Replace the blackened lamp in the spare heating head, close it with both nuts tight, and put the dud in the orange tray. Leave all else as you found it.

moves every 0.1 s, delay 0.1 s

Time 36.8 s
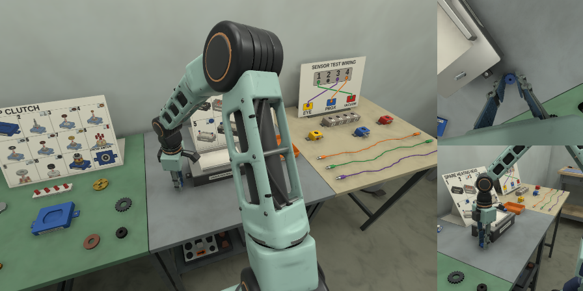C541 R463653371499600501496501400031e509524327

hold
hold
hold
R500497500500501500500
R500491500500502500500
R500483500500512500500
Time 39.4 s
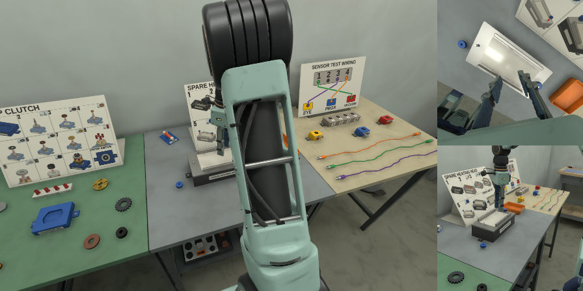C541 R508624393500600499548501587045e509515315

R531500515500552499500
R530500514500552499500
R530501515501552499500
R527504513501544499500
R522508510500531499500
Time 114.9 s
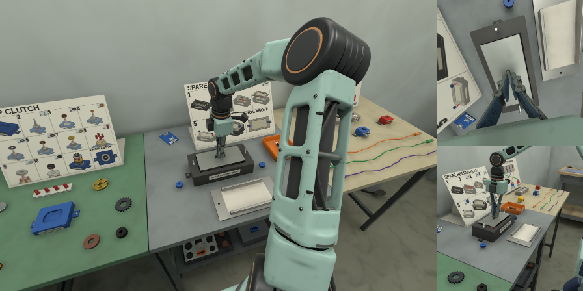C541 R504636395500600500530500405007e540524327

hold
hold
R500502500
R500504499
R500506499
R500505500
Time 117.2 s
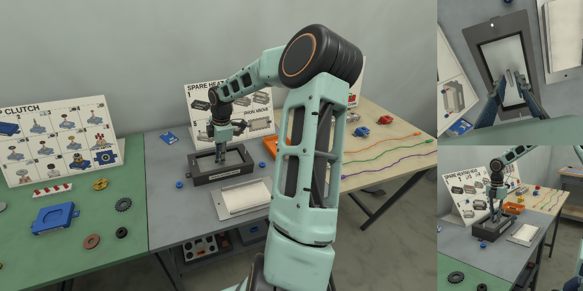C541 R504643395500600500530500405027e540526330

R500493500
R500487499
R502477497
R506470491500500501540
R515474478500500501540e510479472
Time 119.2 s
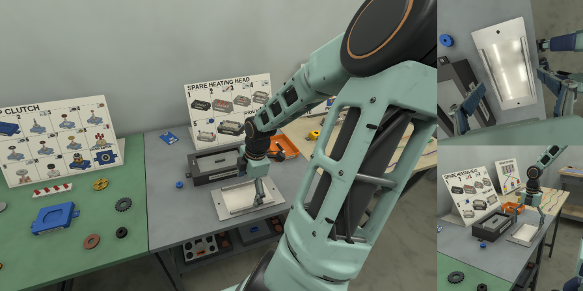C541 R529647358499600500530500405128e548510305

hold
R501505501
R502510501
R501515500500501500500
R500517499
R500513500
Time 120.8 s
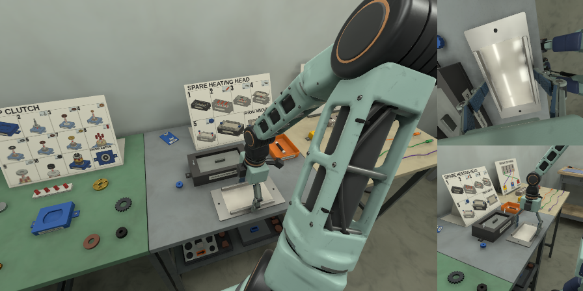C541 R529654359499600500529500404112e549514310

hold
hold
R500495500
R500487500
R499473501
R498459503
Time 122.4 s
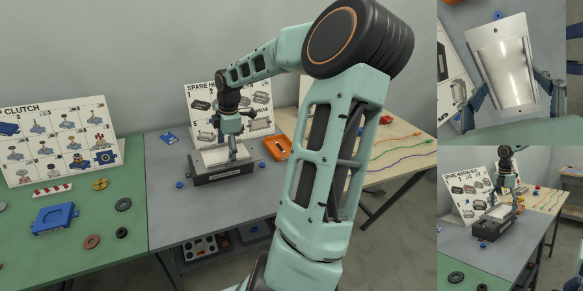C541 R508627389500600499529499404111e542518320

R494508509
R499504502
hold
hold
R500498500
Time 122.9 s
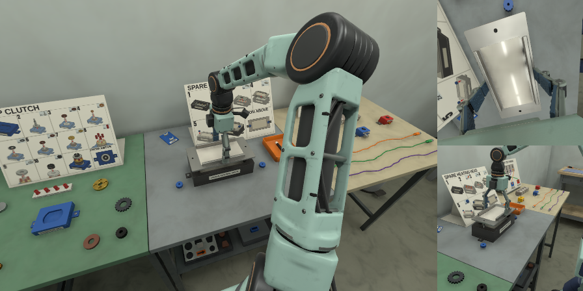C541 R504631395499600500529501404111e541522325

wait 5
R500498499
hold
hold
hold
R500499499
R501500499
R501503500
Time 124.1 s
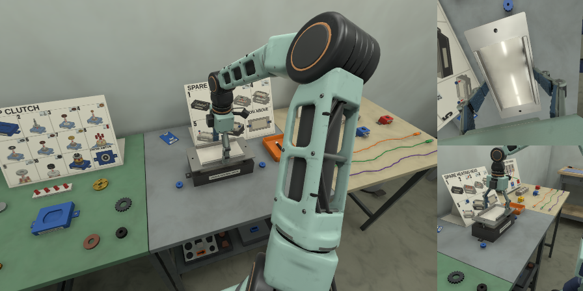C541 R504631394499600500530501404111e541522325

R500505500
R500505500
R500503500
R500501500
hold
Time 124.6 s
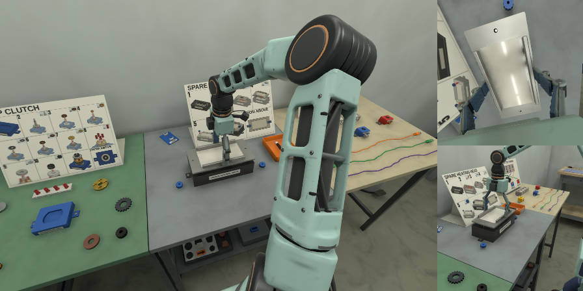C541 R504634395499600500530500405111e541523326

hold
R500502499
R500506499
R500509500
R500509500
R500506500
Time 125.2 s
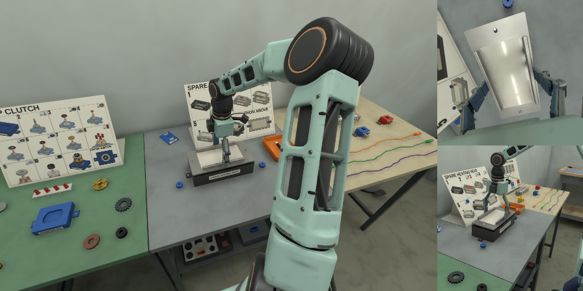C541 R504637395499600500529500404111e541524327

R500502499500500500500
hold
R500500500
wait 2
R500502500500500500517
hold
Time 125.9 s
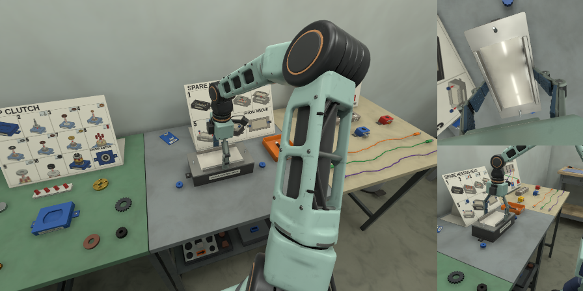C541 R504639395499600500529501404111e541525328

hold
hold
hold
hold
R501496500
R500490500
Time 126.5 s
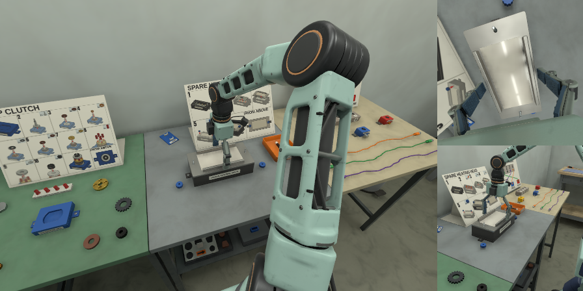C541 R504640395499600500529500404128e541525329

R503482500500499500500
R507473501500498500500
R520473501500494500460
R537482502500487500460
R549492503499483501460
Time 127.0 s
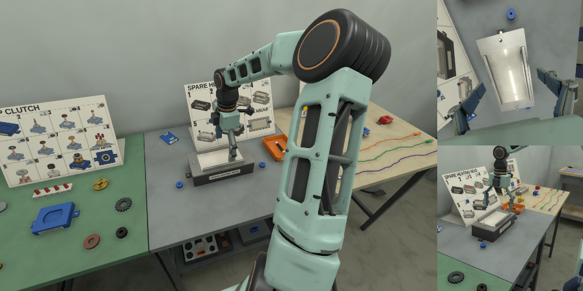C541 R510628395500600501536501407128e543521324

R555498504500482501500e531505492
R556502504500481500500e531507493
R555507504500481499460e529509495
R550516504500481499460
R540529502500481500460
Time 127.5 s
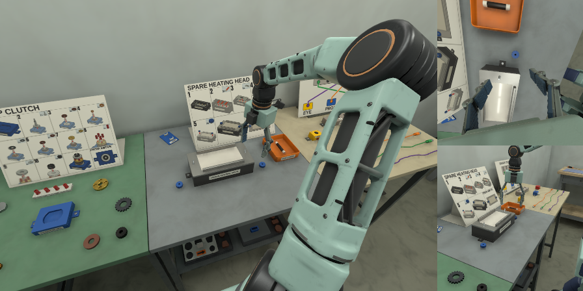C541 R540629397499600500566500425092e558523319

R527535502501484500460
R513533501501489500473
R504524500501494499500
R501514500
R500505500
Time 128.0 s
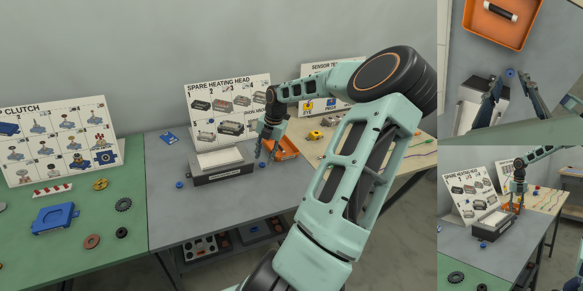C541 R550645397499600500581500442044e567532323

R499501500500500500500
hold
R500500500
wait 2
R500505500500497500500
R499510500500494500500
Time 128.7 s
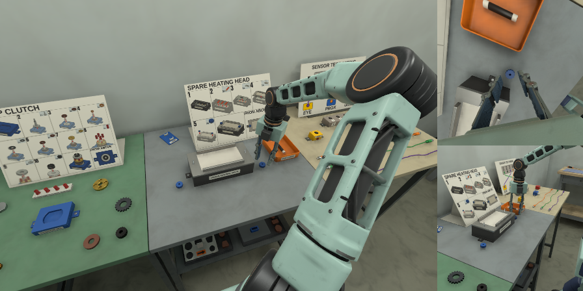C541 R550645397499600500581500442044e567532323

R499515500500493500500
R500517500500494500500
R500513500500497500500
R500507500
hold
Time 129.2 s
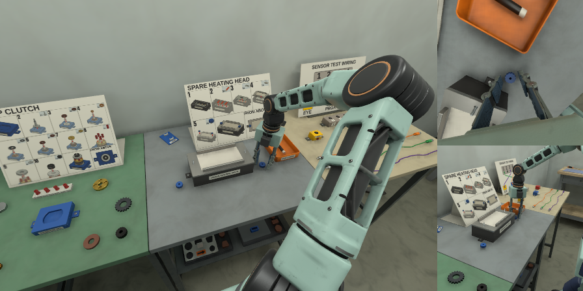C541 R549653397499600499587500450044e569536326

hold
R501500500500500500474
hold
hold
hold
hold
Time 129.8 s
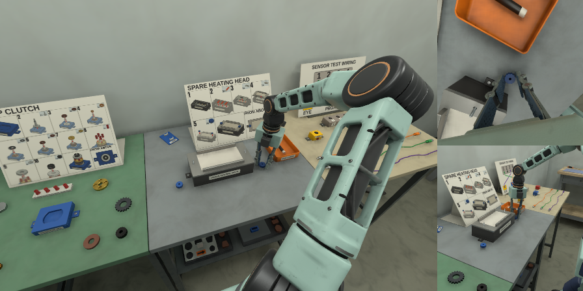C541 R550653397499600499587500450027e569537326

hold
hold
hold
R500495500
R500489500500498500500
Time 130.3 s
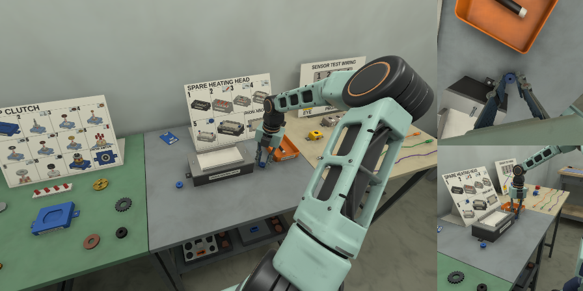C541 R550653397499600500587500450026e569537326

R500478500500491500500
R499469500500484500500
R496460501500477500500
R491457502500472500500
R483461505500472500500
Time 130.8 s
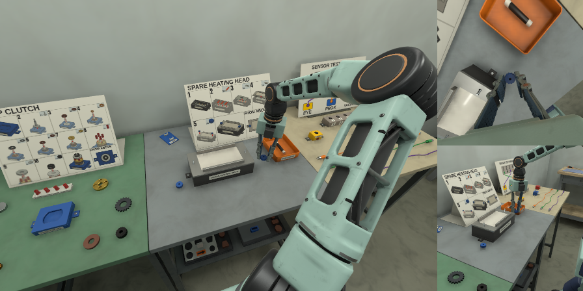C541 R549639397500600500596500470026e569532321

R476470507500474500500
R468484509499474500500e494506511
R465496510500476500500
R472506508500483501500
R482509505500490501500
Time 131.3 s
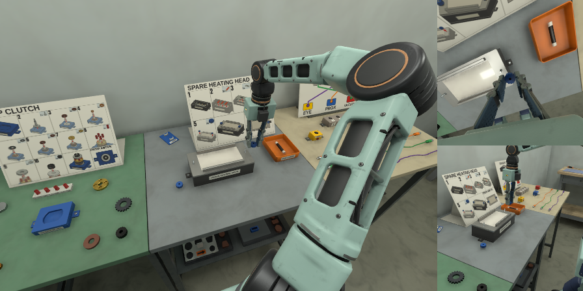C541 R535626401500600499598500519026e565532323

R492509502
R497506501
hold
hold
hold
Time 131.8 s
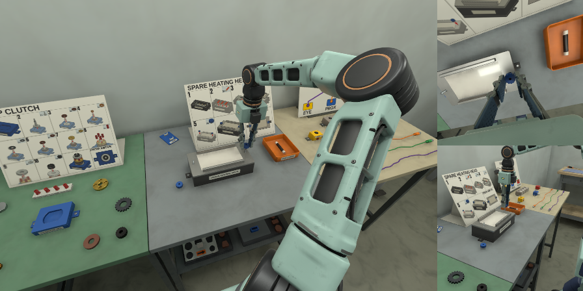C541 R530630403500600499596501528026e564534327

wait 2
R501503500
R501506500
R500507500
R500506500
hold
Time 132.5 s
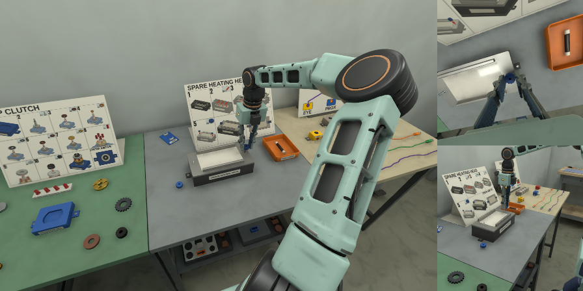C541 R531632403500600499596501528026e565535327

R500501500
hold
hold
R500504500
R500507500
R500508500
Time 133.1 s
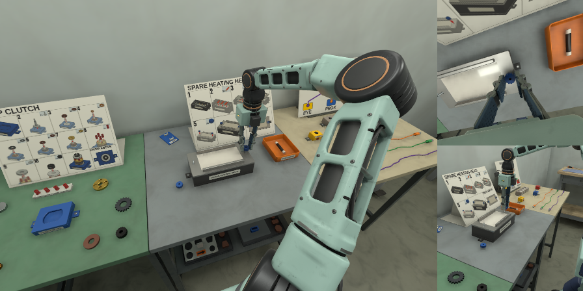C541 R531634403500600499596501528026e565535328

R500505500500503500500
R500502500500523499500
R501501500500544500500
R501501500500554500500
R500501500499555499500
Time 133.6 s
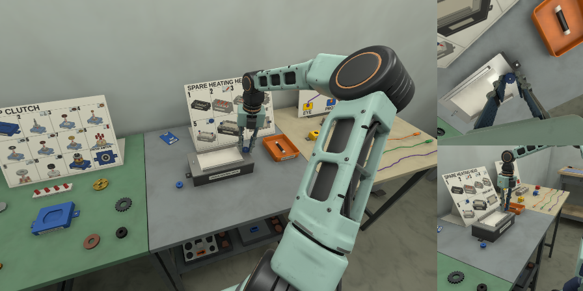C541 R531635403499600500599501485026e562533328

R500501500499556499500e485491500
R500501500499557499500
R500501500499556499500
R500501500499555499500
R500501500499556500500
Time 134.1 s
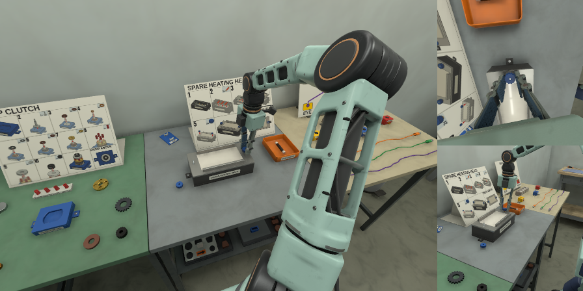C541 R530635403499600501536501407026e554528327

R500501500499555500500
R500501500498555500500
R500501500498556499500
R500501500498556499500e485498502
R500501500499556500500
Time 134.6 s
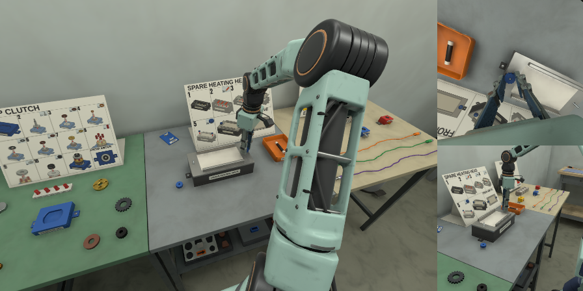C541 R530635403500600501446501416026e544524326

R500501500499556500500
R500501500499556500500
R500501500499557500500
R500501500499556500500
R500501500499555500500
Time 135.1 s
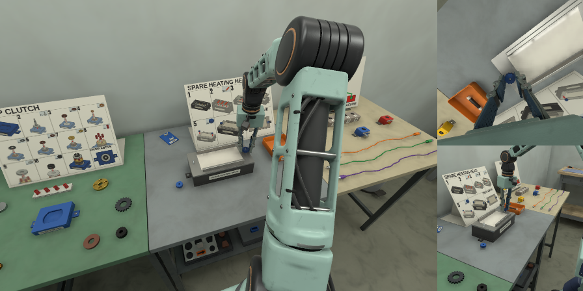C541 R530635403500600501401500516026e535522326

R500501500499556500500
R500501500500556499500
R500501500500556499500e488501501
R500501500499555499500
R501501500499555500500
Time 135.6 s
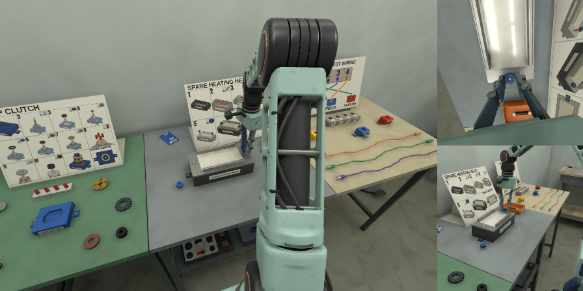C541 R530635403500600500463500593026e528521327

R500501500499557500500
R500501500499556499500
R500501500499555499500
R500501500499556499500
R500501500499556500500
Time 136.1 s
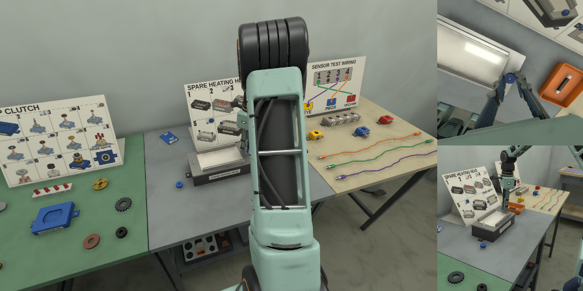C541 R530635403500600500563500578026e520522327

R500501500499554500500
R500501500499542500500
R500501500499529500500
R500501500499515500500
hold
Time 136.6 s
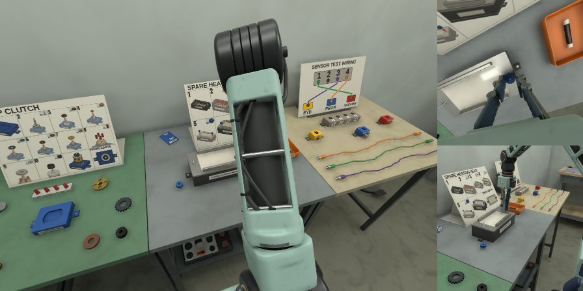C541 R530635403500600500599500512026e512524328

hold
R500501500500500500515
R500501500500500500513
hold
hold
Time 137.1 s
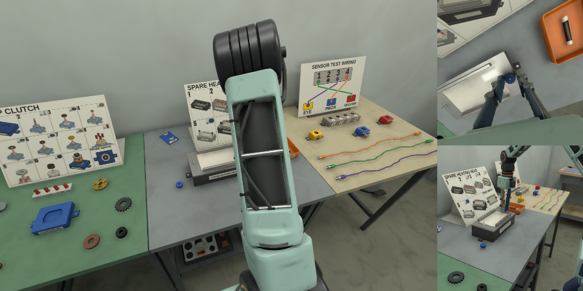C541 R530635402500600500599500510033e512524328

R500500500500496500500
R500500500500477500500
R500500500500456500500e515496500
R501499500500446500500
R501499500500444501500
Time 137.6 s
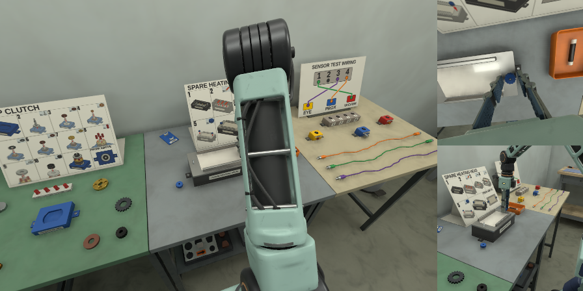C541 R530636402500600499586500552039e515523328

R500500500500444501500
R500500500500444501500
R500500500500444500500
R500500500501445500500
R500500500500444501500
